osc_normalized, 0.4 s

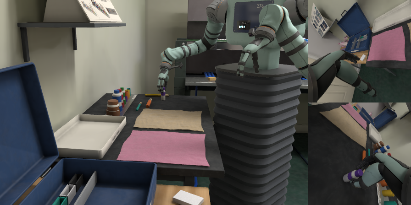R 197 -431 59, 0 0 -100, 92 40 0, 30, tips 13 19 104, 18 60 105, 4 61 105. L 382 203 258, 0 0 -100, -100 0 0, 81, tips 13 10 103, 18 -89 104, 3 -90 105. Base. Camera 1230 736 413, -62 -74 -26, -77 64 0

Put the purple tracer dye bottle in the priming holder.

[0.000, 0.002, -0.062, 0.000, 0.000, 0.000, 0.33, -0.001, 0.007, 0.003, 0.000, -0.014, 0.001, -0.006, -0.023, 0.000, 0.000, 0.000, 0.000, 0.000, 0.000, 0.000, -1.00, 0.000, 0.000, 0.000, 0.000, 0.000, 0.000, 0.000, 0.000, 0.000, 0.000, 0.000, 0.000]
